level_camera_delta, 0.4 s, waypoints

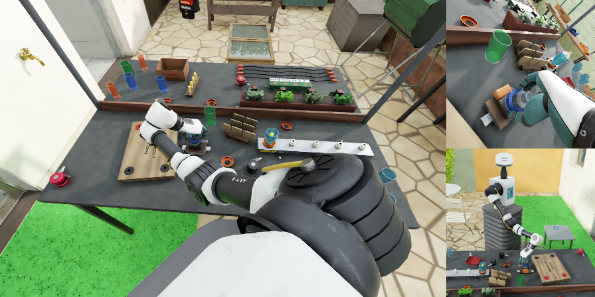R -127 649 526, 0 100 0, 90 0 43, 45, tips 15 17 124, 25 76 125, 6 77 125, -10 40 58, -21 40 53. Base. Head -43 54. Camera 1530, 0 81 58, 100 0 0

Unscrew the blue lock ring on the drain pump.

R501500500501485500486t504544484i497478494m499477492r500500499l500500500 B500500500
